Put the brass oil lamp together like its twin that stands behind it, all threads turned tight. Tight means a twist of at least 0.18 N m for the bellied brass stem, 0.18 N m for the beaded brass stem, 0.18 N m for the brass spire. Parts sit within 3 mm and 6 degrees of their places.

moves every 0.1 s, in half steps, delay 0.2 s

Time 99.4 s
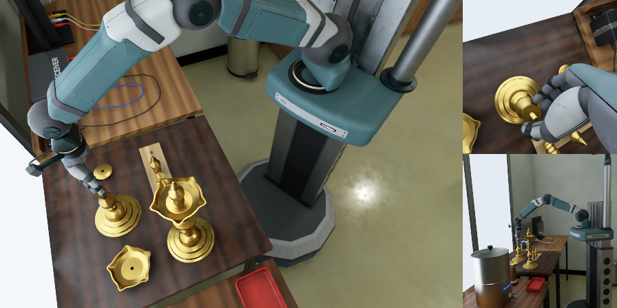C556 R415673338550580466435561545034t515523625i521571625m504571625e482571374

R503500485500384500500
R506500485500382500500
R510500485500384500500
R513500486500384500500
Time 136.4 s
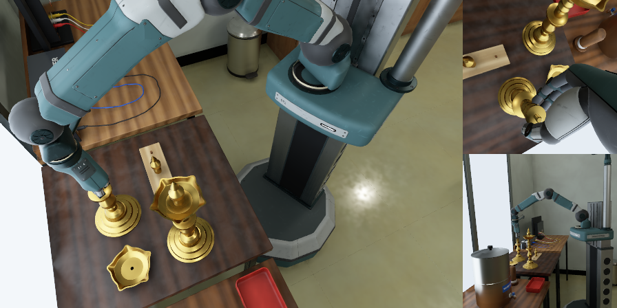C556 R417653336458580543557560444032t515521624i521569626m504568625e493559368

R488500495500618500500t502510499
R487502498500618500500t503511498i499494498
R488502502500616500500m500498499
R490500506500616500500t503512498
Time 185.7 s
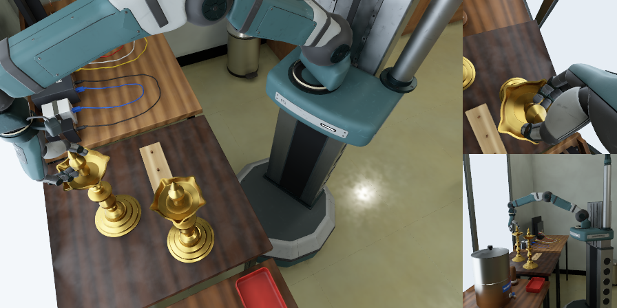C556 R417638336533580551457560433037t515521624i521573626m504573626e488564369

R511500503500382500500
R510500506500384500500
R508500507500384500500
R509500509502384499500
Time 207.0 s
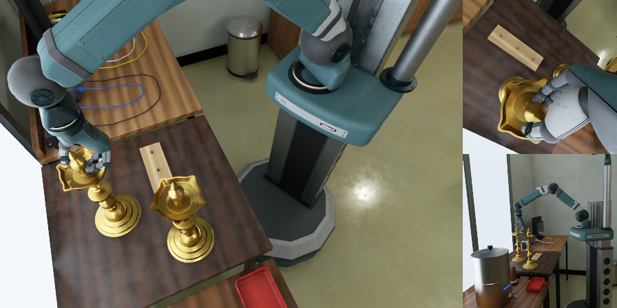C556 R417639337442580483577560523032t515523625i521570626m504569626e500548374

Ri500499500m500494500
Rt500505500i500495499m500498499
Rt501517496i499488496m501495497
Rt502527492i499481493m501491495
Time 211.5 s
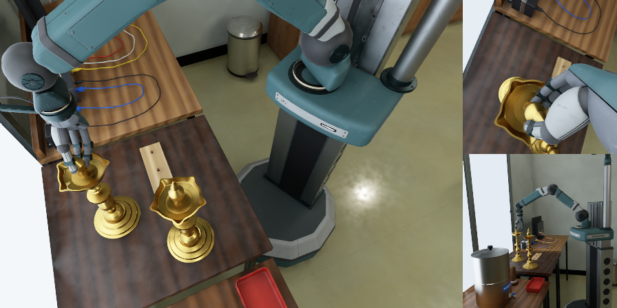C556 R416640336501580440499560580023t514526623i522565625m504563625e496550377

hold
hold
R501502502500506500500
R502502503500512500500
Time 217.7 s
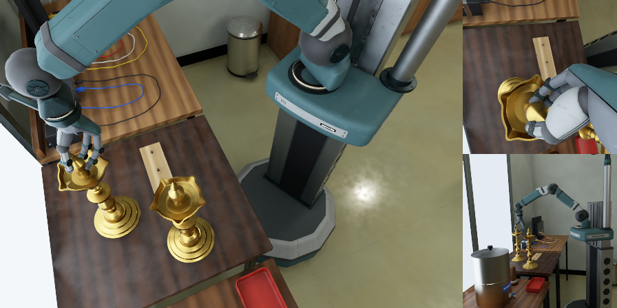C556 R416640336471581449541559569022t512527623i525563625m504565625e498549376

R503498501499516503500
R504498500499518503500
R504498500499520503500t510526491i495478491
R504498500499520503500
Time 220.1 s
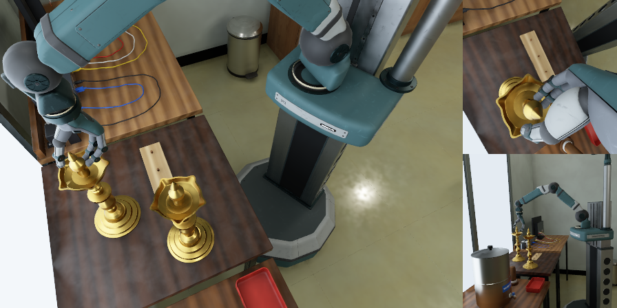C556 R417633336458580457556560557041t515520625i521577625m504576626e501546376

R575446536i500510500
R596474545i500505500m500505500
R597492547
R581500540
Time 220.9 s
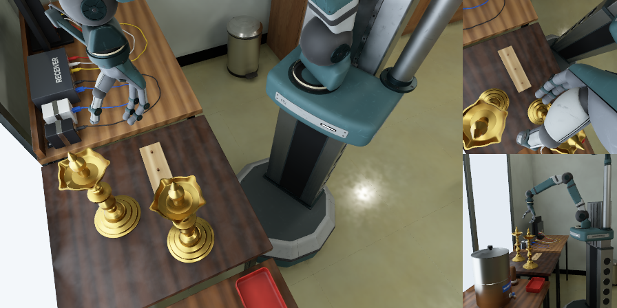C556 R442615349458579457555561557060t515510625i521584626m504584625e527528389

hold
hold
hold
hold
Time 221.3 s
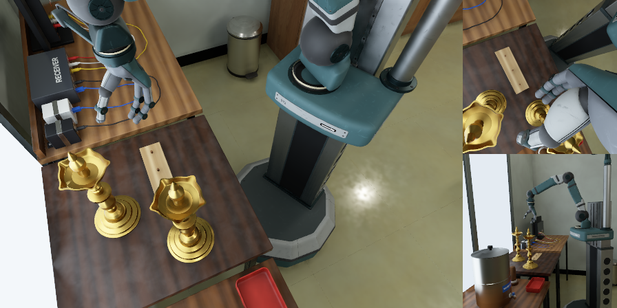C556 R443615349458580457556560557060t515510625i521584626m504584625e528528389

hold
hold
hold
hold
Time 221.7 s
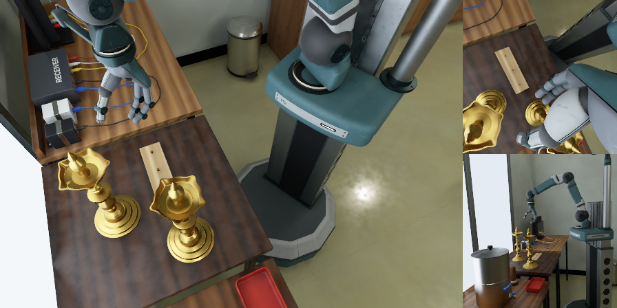C556 R443615349458580457556560557060t515510625i521584626m504584625e528528389

hold
hold
hold
hold
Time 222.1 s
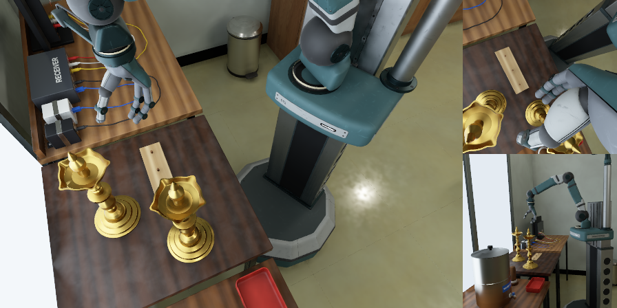C556 R443615349458580457556560557060t515510625i521584626m504584625e528528389

done
